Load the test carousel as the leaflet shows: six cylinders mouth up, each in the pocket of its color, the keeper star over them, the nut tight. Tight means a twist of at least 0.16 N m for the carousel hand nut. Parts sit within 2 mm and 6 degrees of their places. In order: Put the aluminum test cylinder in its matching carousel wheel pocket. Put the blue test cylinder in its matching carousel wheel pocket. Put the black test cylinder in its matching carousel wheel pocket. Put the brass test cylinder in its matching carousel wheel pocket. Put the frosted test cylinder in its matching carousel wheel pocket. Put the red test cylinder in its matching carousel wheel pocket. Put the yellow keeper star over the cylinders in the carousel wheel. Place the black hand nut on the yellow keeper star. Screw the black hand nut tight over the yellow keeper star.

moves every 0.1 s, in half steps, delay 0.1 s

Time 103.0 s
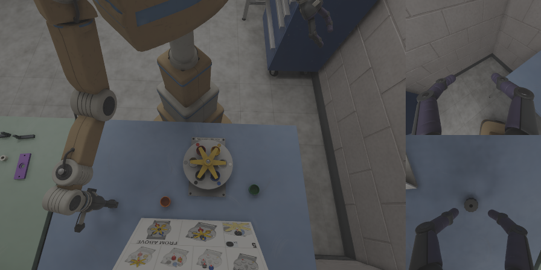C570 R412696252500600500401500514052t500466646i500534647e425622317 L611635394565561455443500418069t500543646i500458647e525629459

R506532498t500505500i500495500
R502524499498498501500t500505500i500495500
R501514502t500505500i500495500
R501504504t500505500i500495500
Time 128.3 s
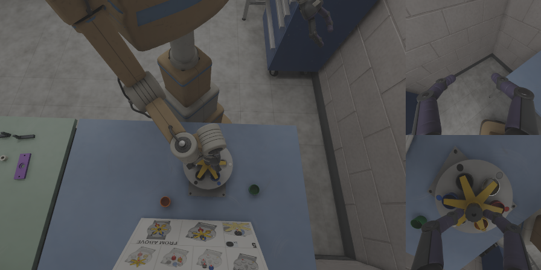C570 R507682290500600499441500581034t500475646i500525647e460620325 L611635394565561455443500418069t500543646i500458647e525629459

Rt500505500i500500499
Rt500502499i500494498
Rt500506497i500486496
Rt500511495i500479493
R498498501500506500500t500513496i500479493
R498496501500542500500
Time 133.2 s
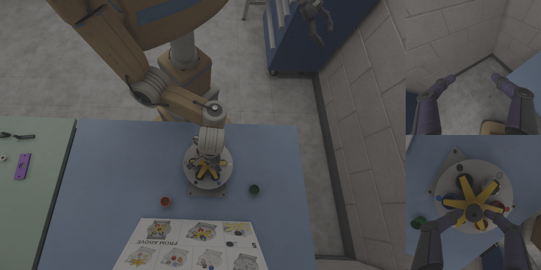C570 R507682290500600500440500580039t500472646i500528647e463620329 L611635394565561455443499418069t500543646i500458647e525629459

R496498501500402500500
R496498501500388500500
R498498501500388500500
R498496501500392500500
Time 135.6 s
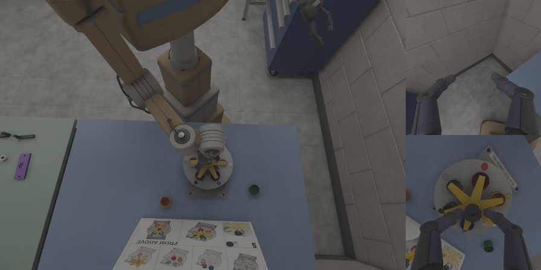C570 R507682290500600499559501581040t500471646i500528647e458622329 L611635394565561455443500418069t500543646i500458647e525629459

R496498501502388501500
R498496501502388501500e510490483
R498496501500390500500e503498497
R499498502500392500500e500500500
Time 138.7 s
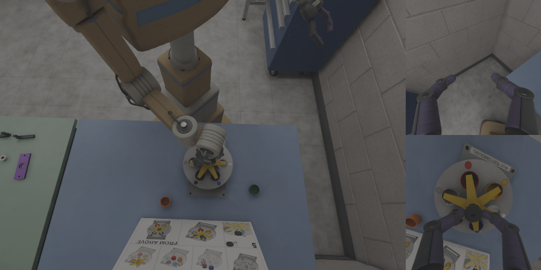C570 R507682290499600500599501512027t500477646i500521646e455625333 L611635394565561455443500418069t500543646i500458647e525629459

R499498502499608498500t500519492i500474489
R499496502498608501500
R501498502498608501500
R501498502500608500500
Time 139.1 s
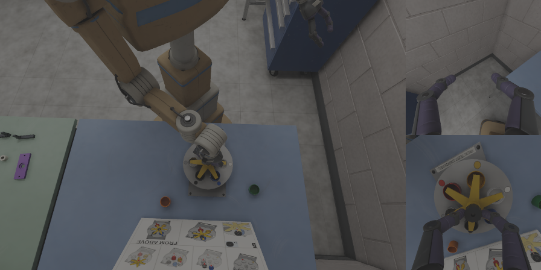C570 R506683290499600500582500443027t500478645i500521646e454625333 L611635394565561455443500418069t500543646i500458647e525629459

R501496502499606498500
R501496502498610501500
R501496502498610501500
R502496501498608501500
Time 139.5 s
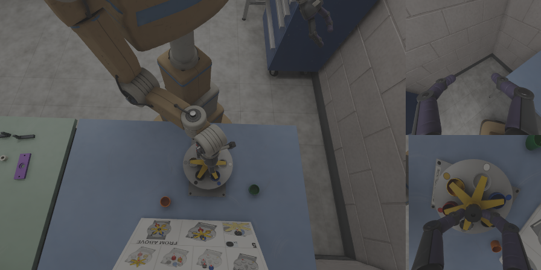C570 R506683290499600500514500401027t500478645i500521646e454625333 L611635394565561455443500418069t500543646i500458647e525629459

R502496501498608501500
R502496499498608501500
R502496499498608499500
R502496499498608499500
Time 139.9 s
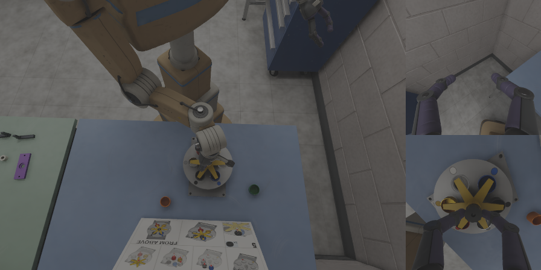C570 R506683291500600500429499429027t500478645i500521646e457624331 L611635394565561455443500418069t500543646i500458647e525629459

R502496499500608500500
R502496499500610500500
R500496500498608501500
R500496500498610501500e524488495
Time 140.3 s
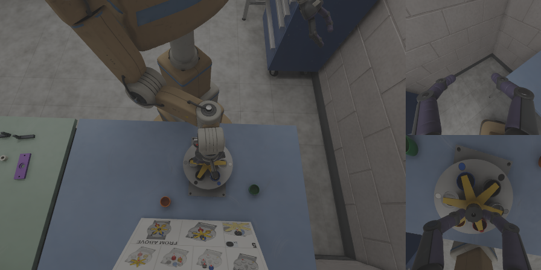C570 R507683291500600500400500504027t500478645i500522646e461621330 L611635394565561455443500418069t500543646i500458647e525629459

R500496500500586500500e512492499
R499496498500544500500
hold
hold
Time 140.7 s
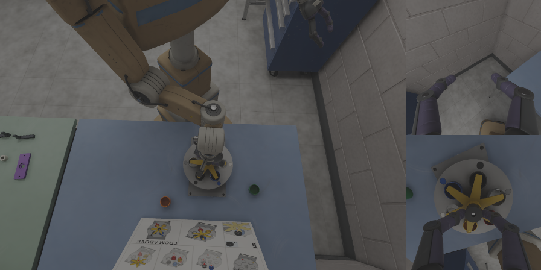C570 R507683291500600500410500543027t500478645i500522646e463620330 L611635394565561455443499418069t500543646i500458647e525629459

R500496500500512500500e499500498
R500496500500528500500
R499496498500534500500
R500496500500532500500e500498500
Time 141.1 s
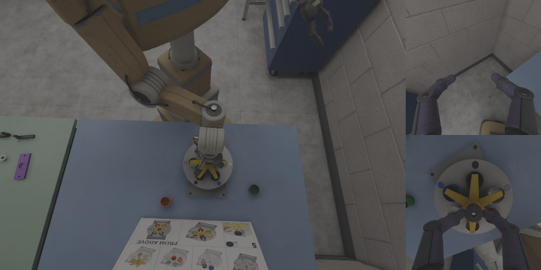C570 R507683291499600500417500556027t500478645i500522646e463620329 L611635394565561455443499418069t500543646i500458647e525629459

R498496501498532501500
R498496501498532501500e498502501
R498496501499532498500
R498496501499534498500
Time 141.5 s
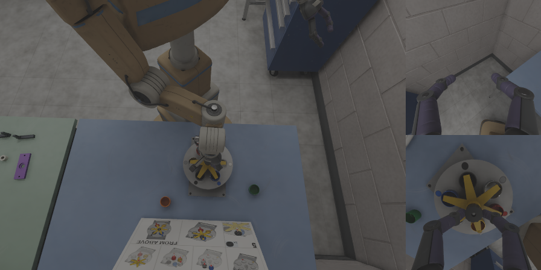C570 R507683290499600499433500574027t500479645i500522646e463620329 L611635394565561455443499418069t500543646i500458647e525629459

R498496501500534500500e506496500
R498496501500532500500
R498496501500526500500
R498496501500518500500e500500500
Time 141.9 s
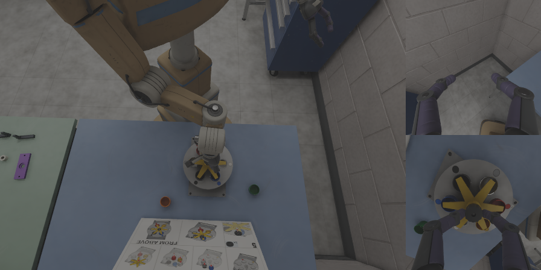C570 R507683290499600500452500588027t500479645i500522646e464620330 L611635394565561455443500418069t500543646i500458647e525629459

R498496501500512500500
R498496501499512498500
R498498501500498500500
hold
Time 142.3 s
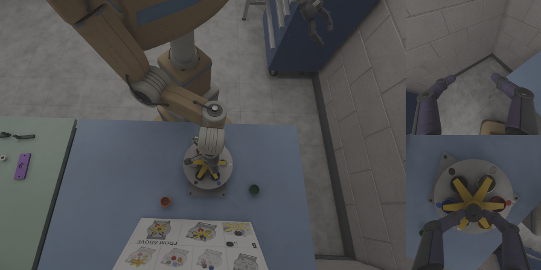C570 R507683290500600500459500591027t500479645i500522646e464620330 L611635394565561455443500418069t500543646i500458647e525629459

hold
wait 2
R498496501t500510497i500484495
R499494502t500501500i500498500
Rt500498500i500502500
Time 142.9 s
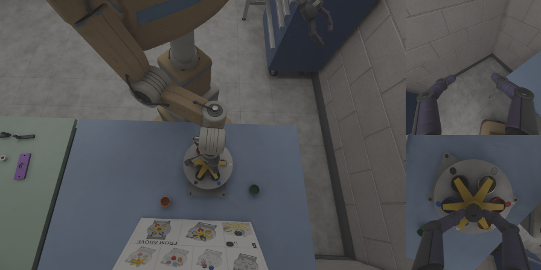C570 R507683290499600500456499590028t500478645i500522647e464620329 L611635394565561455443499418069t500543646i500458647e525629459

R498492501t500496500i500504500
R498486501t500491500i500509500
R496478501t500480500i500521499
R491462496499502498500t500484501i500517500e466502468
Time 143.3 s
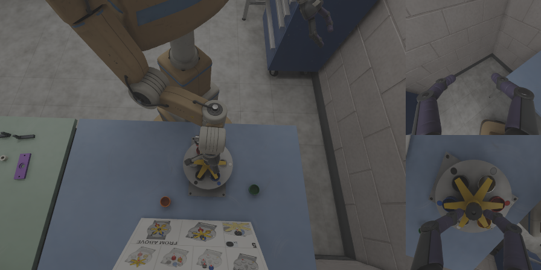C570 R507681290499600500456500590041t500471645i500529647e463620328 L611635394565561455443499418069t500543646i500458647e525629459

R483444490497502497500i500511500e445504454
R461440482492496494500i500503500e426504453
R445444475486490487500t500499500e411508466
R437450470480484483500e405512488
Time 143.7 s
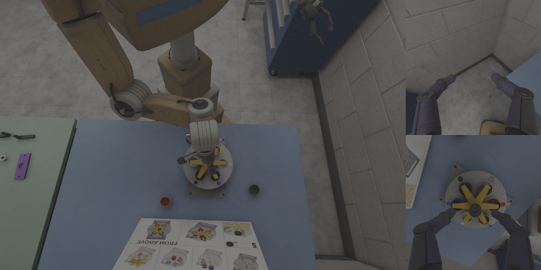C570 R502670287503600495455506589069t500457646i500543647e451620319 L611635394565561455443499418069t500543646i500458647e525629459

R437456469475484480500
R439460468473488479500
R436460467471494479500e425516536
R436460467470502482500e436518552
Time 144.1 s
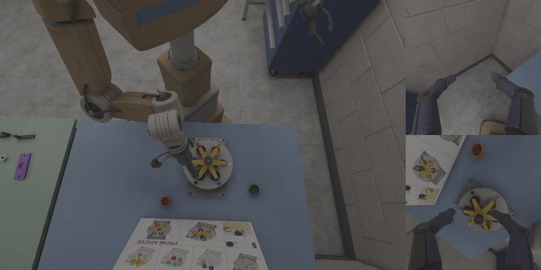C570 R487660279521595475450532580069t500457646i500542647e427624321 L611635394565561455443500418069t500543646i500458647e525629459

R436462467468508484500e452518564
R438462466469514486500e465516566
R440464467469518488500e485516571
R443466469470522490500e494514564
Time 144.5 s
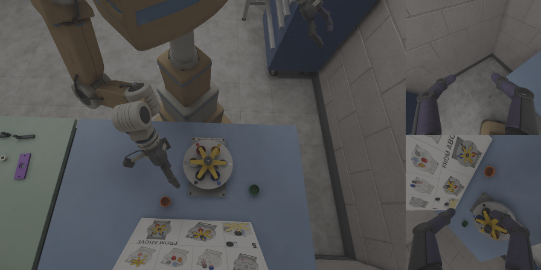C570 R476652272529585456460552575069t500457646i500543647e420627332 L611635394565561455443500418069t500543646i500458647e525629459

R443468471471524494500e505512559
R448472471479522498500e483500528
R453476476487518500500e450488487
R471484486494512500500e456488479
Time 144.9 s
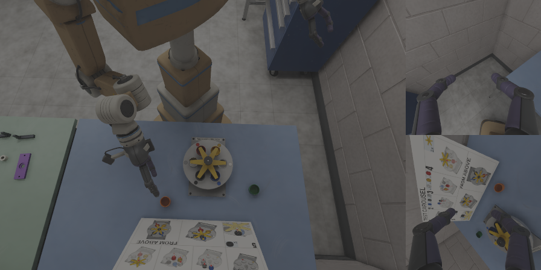C570 R464645265523575438474566570069t500457646i500543647e415628341 L611635394565561455443499418069t500543646i500458647e525629459

R488494495e483494490
hold
hold
hold
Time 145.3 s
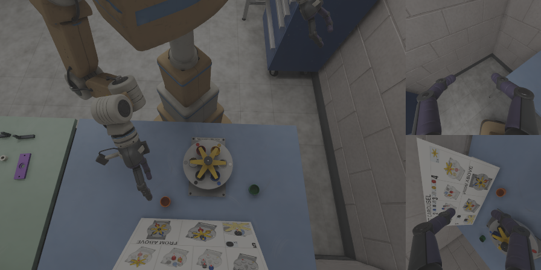C570 R463645264522574437476567570069t500457646i500543647e413627340 L611635394565561455443500418069t500543646i500458647e525629459

hold
hold
hold
hold
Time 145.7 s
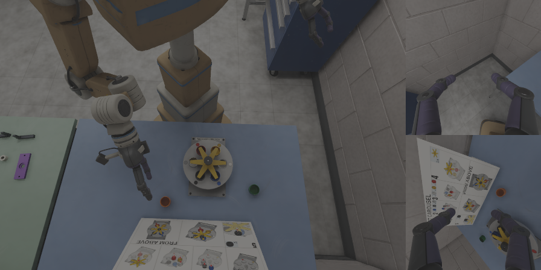C570 R463645264522574437476567570069t500457646i500543647e413627340 L611635394565561455443500418069t500543646i500458647e525629459

hold
hold
hold
hold
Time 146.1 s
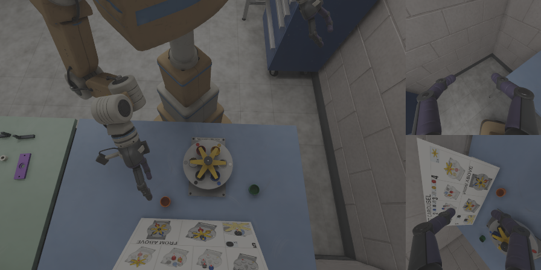C570 R463645264522574437476567570069t500457646i500543647e413627340 L611635394565561455443500418069t500543646i500458647e525629459

done
